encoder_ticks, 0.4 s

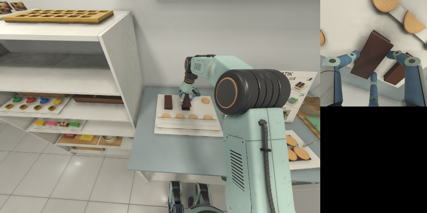R joints -9 34 69 -1 66 -84, 579 89 874, 0 1 -100, -5 100 1, 70, tips 0 -45 147, 36 21 146, -36 21 146. Torso joints 154. Base. Camera 59 216 1400, 64 5 -76, 8 -100 0
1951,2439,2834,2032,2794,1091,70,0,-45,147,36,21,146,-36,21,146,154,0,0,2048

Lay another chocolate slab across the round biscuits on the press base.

1994,2321,2907,2041,2837,1032,55,0,-38,146,34,16,145,-33,17,145,154,0,0,2048
